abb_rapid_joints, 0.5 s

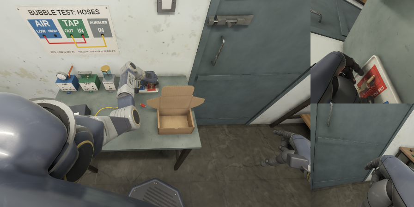R joints 27 2 1 139 27 -95 -1, 391 -241 253, 24 25 -94, 96 -16 21, 72, tips 15 -12 123, 15 105 124, 6 43 74, -10 40 66, -21 39 59. L joints 12 44 27 41 23 -64 -108, 649 331 25, 34 20 -92, -52 85 -1, 30, tips 15 -16 124, 15 -77 125, 6 -44 75, -9 -40 66, -21 -39 59. Torso joints 694. Base. Head 26 55. Camera 98 32 705, 52 25 -82, 44 -90 0
T_ROB_R: MoveAbsJ [27.1,2.5,1.1,138.5,27.2,-94.8,-0.5], vmax, fine, tool0;
T_ROB_R: g_MoveTo 71.7;
T_ROB_R: Set_thumb [15.1,-12.3,123.0];
T_ROB_R: Set_index [15.0,105.4,123.7];
T_ROB_R: Set_middle [6.1,43.4,74.3];
T_ROB_R: Set_ring [-9.8,40.1,66.3];
T_ROB_R: Set_little [-21.2,39.4,59.5];
T_ROB_L: MoveAbsJ [11.6,43.5,27.4,41.4,22.7,-64.2,-108.3], vmax, fine, tool0;
T_ROB_L: g_MoveTo 29.5;
T_ROB_L: Set_thumb [15.3,-16.0,124.2];
T_ROB_L: Set_index [15.2,-77.3,125.3];
T_ROB_L: Set_middle [6.1,-43.7,74.6];
T_ROB_L: Set_ring [-9.5,-40.4,65.7];
T_ROB_L: Set_little [-21.1,-39.4,59.5];
Set_torso [694.3];
Set_base [0.0,0.0,0.0];
Set_head [25.9,54.9];

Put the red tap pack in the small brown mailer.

T_ROB_R: g_MoveTo 71.2;
T_ROB_R: Set_thumb [14.9,-12.0,123.1];
T_ROB_R: Set_index [15.4,105.7,124.2];
T_ROB_R: Set_middle [6.1,43.2,74.4];
T_ROB_R: Set_little [-21.0,39.5,59.5];
T_ROB_L: g_MoveTo 18.3;
T_ROB_L: Set_thumb [15.4,-23.2,124.2];
T_ROB_L: Set_index [15.3,-68.5,125.3];
T_ROB_L: Set_middle [6.1,-43.7,74.8];
T_ROB_L: Set_ring [-9.5,-40.4,65.8];
T_ROB_L: Set_little [-20.9,-39.4,59.6];
Set_base [-0.2,0.0,0.0];
